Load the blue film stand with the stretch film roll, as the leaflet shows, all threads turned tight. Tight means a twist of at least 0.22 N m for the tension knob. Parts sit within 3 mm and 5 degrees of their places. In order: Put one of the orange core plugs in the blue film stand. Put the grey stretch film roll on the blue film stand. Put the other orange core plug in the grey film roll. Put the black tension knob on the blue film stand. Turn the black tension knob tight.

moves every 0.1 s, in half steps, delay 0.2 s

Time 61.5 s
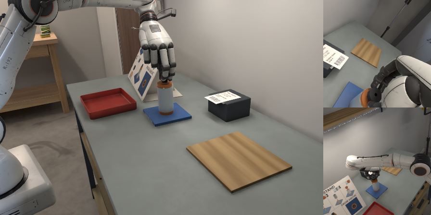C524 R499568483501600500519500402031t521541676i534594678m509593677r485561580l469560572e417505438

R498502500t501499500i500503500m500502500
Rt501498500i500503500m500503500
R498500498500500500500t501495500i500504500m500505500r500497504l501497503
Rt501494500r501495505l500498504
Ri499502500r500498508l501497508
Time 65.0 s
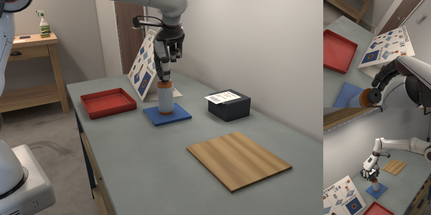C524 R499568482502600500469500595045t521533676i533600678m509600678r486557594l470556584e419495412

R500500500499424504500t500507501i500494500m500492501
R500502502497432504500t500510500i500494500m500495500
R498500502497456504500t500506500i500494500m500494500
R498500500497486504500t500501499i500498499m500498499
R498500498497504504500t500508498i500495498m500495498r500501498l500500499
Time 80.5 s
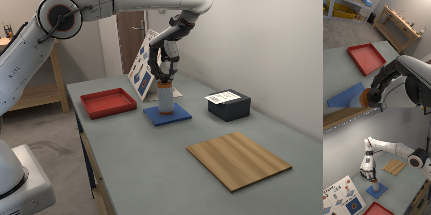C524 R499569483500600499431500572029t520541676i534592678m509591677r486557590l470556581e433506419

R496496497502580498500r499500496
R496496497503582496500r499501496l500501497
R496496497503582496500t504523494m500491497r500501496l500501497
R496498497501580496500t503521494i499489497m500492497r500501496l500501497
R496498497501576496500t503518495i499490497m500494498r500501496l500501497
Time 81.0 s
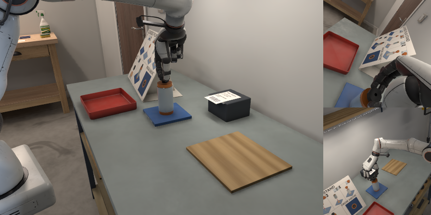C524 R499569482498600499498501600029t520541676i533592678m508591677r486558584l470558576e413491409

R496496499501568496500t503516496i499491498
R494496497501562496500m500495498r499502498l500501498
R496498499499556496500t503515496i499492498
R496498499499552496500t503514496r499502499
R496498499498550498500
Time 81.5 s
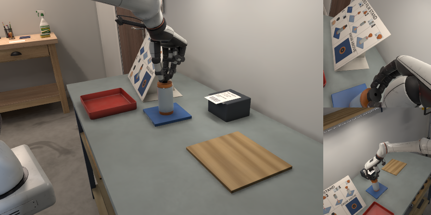C524 R498569482499600500557501582030t521541676i534593678m509592677r486560580l469559572e396485404

R496498499498548498500
R496498499498548498500t503515496
R496498499498548498500
R496498499498548500500t503516496i498490497m500494498
R498498502498552500500
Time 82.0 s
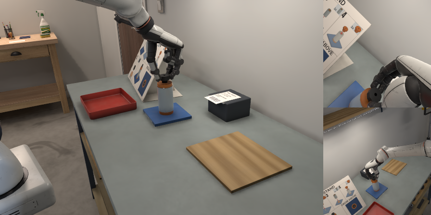C524 R498569482500600501587500549030t521541676i534593678m509592677r485561580l469559572e390484403

R498498502498556500500
R498498500498562500500t504517495
R498498502496570499500
R498498502496578499500
R500498502498582500500
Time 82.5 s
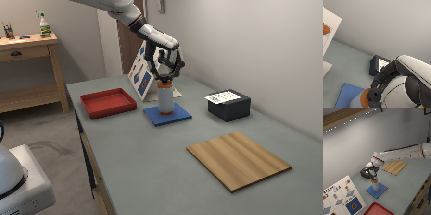C524 R498569482500600501600500495030t521542676i534593678m509592677r485561580l469559572e392485409

R500498502498580502500t503518495i498489497m500493498
R500498500498580502500
R500500500498582502500
R500500500498582502500
R502500500497580504500t502511498i499493499m500496499
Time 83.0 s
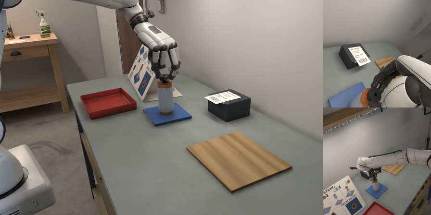C524 R498569483501600501569500427030t521541676i534593678m509592677r485561580l469559572e404492425

R502500498497576504500t500502500i500499500m500499500
R500500498500562502500t500499500i500501500m500501500
R500502498500534502500t501499500i500502500m500502500
Rt501498500i500502500
R500500498500502502500t501498500i500503500m500502500
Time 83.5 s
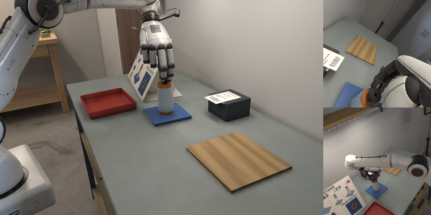C524 R499569483501600500516500401033t520539676i534594678m509593678r485561580l469559572e418506439

Rt501494500i500505500m500506500r500499502l501498503
Rr500499505l500498505
Rr501496507l501496506
R498498498500496500500r501498508l500498507
R498498498500474500500r501500506l500500505
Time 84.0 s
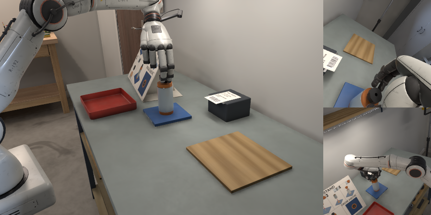C524 R499569483500600500515500401045t521533676i534600678m509600678r486559584l469557577e419507439

R496496497500448500500r500500506l501500505
R496494497502430500500r499500503
R496494497502420498500r499500503l501500502
R498496498502418498500r500500502l500500501
R496496497502418498500
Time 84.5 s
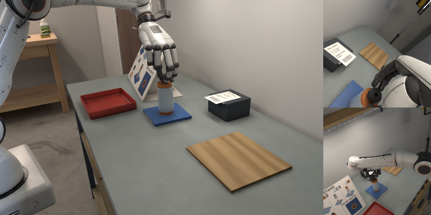C524 R499569483499600499560500420046t521533676i534600678m509600678r486557592l470555584e408495429

R498496498502418498500
R497494495505418497500
R499494496504416499500
R497494495504418499500
R499496496504424499500
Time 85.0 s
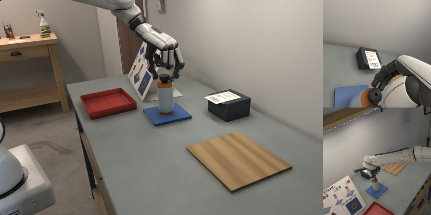C524 R498569483499600499599501486046t521533676i534600678m509600678r486557594l469555584e394486412

R499496496505436497500
R501496496505444497500
R501496496504448499500
R503496496504452501500
R501498496504454501500
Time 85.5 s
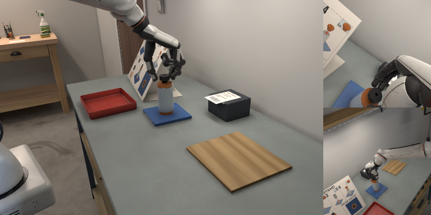C524 R498569483500600499589501545046t521533676i534600678m509600678r486557594l469555584e390484404

R501498496502454500500
R501498496502452500500
R500498498504450501500
R500496498504448501500
R503498496502444500500
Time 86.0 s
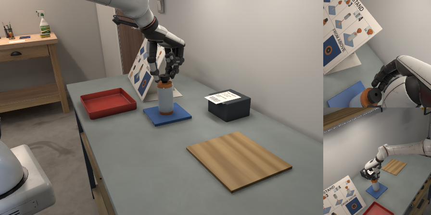C524 R498569482500600499561501579046t521533676i534600678m509600678r486557594l469555584e394484404

R503498496502440502500
R500500498502434502500
R500498500502428502500
R500500498502422502500
R500500498501418504500
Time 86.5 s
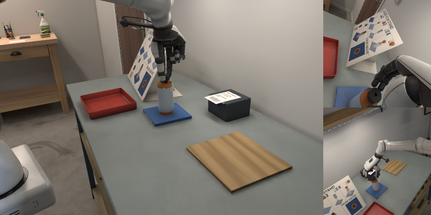C524 R498569482502600499498501600046t521533676i534600678m509600678r486557594l469555584e408489408

R500500498501418504500
R502500500499418504500
R500500500499422504500t500505500i500493499m500495500
R498502500497428504500t500510500
R498500500497444504500t500505500i500494500m500495500
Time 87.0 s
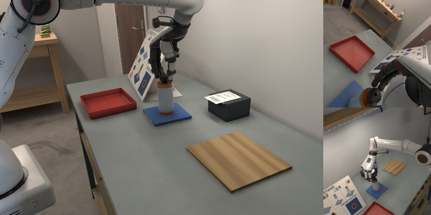C524 R499569482502600501430500571040t521535676i534596678m509598678r486557594l469555584e430504418

Rt500503500i500496500m500495500
R498500502497498504500i499500500m500499500
R498500500498508502500t501513497i499495498m500495498r500500497l501500498
R498500498498522502500t502524493i498490497m499491496r500500496l501501496
R498500498500544500500t502520495i499491498m499492497r500500496
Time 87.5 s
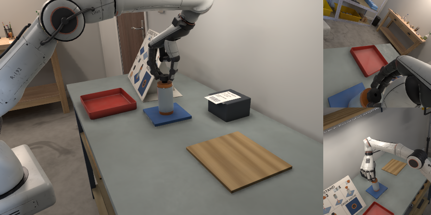C524 R499569483500600500420500560033t521539676i533593678m509593678r486557594l470555584e436511422

R496498497500564500500t503522494i499490498m499491497r500500496l501501496
R496498497502578498500t503524493i498488497m500490497r500500496l501501497
R496498497502582498500t504527491i498487496m500489495r499500496l501501497
R496498497503584496500m500489496r499501496l500501497
R496498497503584496500t504529491i498486496m499487496r500501496l500501497
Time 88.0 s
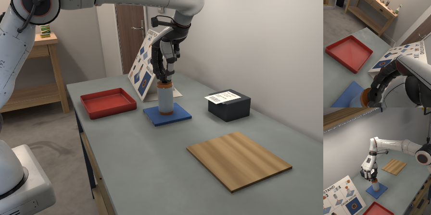C524 R499569482499600499466501594030t521541676i533592678m509592677r486557587l470557578e422497413

R496498499501580496500r500501496l500501497
R496498499501578496500
R496498499501568496500r499501497l500501498
R496498497501560496500
R496500499499556496500
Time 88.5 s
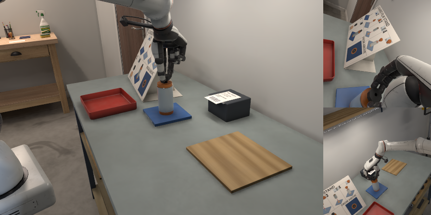C524 R498569482498600500537501593029t521541676i533592678m508591677r486558582l469559574e401486406

R496500499499552496500i498485496r500502499l500500499
R498500500498550498500
R498500500498548500500
R498500500498548500500
R496502499498548498500
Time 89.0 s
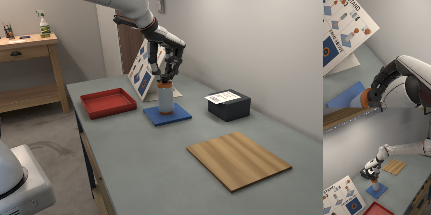C524 R498569482499600500577501564029t521541676i533592678m508591677r486560580l469559572e392484404

R496502499498548498500
R498502500498550500500
R498502500498556500500
R498502500496562499500
R498502500496570501500
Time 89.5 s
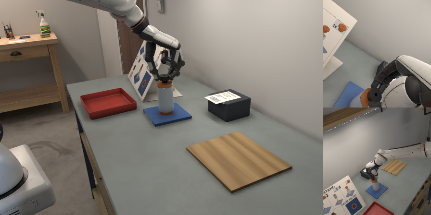C524 R498569483500600501598500522029t521541676i533592678m508591677r486560580l469559572e390484405

R500504500498578502500
R500504500498582502500
R500504500496582501500
R500504500496576501500
R498504500498564502500
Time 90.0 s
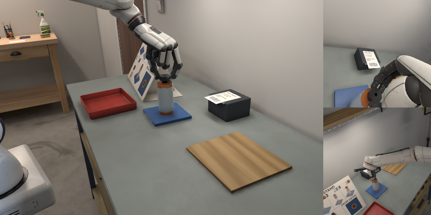C524 R498569483501600501588500452029t520541676i533592678m508591678r486560580l469559572e398488418

R498504498497554504500
R498504498497546504500
R498504498499540504500
R497504495500530502500
R497504495500518502500t510528491m500486494r500501499
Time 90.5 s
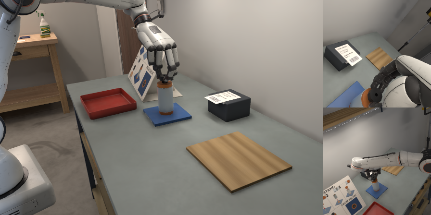C524 R499569483501600500555500417029t516542676i534591678m508593678r486560580l469559572e408496430

hold
R497504495500504502500t512529491
hold
Rt511526492i498488496m499487495
Rt505512497i499495498m500494498
Rt499500500i499500500m500500501
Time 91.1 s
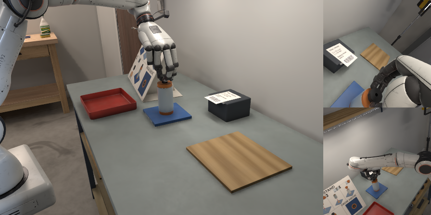C524 R499569483501600500549500413030t516541676i535591677m509594678r486561579l469559572e410498432

R496504497t500499500i499501500m500501500
Rt500499500i500502500m500502500
Rt501498500i500502500m500502499
Rt500497500i500503500m500504500
Rt500496500i500503500m500503500
Rt500498500i500503500m500501500
Rt502499500r500499502l500499502
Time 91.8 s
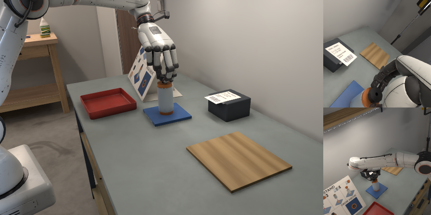C524 R498570483500600500548500412038t516537676i534595678m509598678r486561579l469559572e410498432

Rt504499500i500502500m499500500r500498506l501498505
R498484498t504493500i500507500m500506500r500498505
R499464496t503488500i499511500m500511500r500498509l501498507
R497438495r500500505
R491420492t501494500i500506500r499500505l500500504
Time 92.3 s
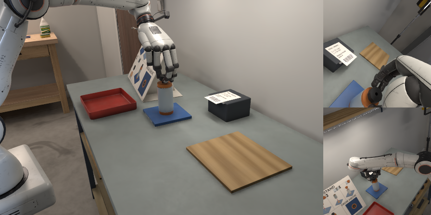C524 R498568483500600500548500412048t519532676i534601678m509601678r486559585l469557577e410498432

R482412485t501498501i500502500r500500503l501500502
R470414476r500500503l501500502
R466430474r500499502l501500502
R470452476r500499502l500500502
R480476484
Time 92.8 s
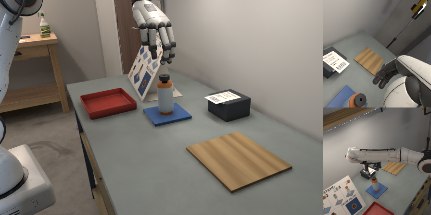C524 R494547480501600500548500412064t521524677i534609678m509609678r486558592l470556583e406494428

Rl500499501
hold
hold
hold
hold
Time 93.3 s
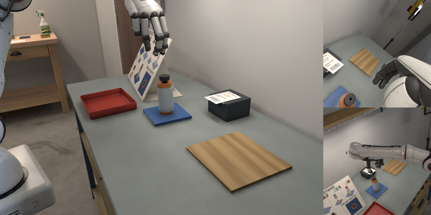C524 R490542477500600500548500412064t521524677i534609678m509609678r486557594l469555584e404492426

hold
hold
hold
hold
hold
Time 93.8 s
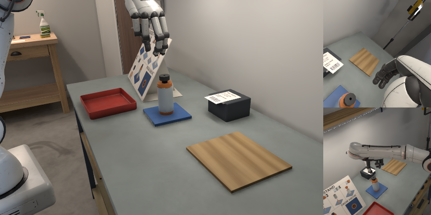C524 R490542477500600500548500412064t521524677i534609678m509609678r486557594l469555585e404493426

hold
hold
hold
hold
hold
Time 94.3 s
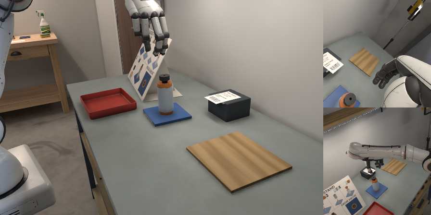C524 R490542477500600500548500412064t521524677i534609678m509609678r486557594l469555585e404493426

done
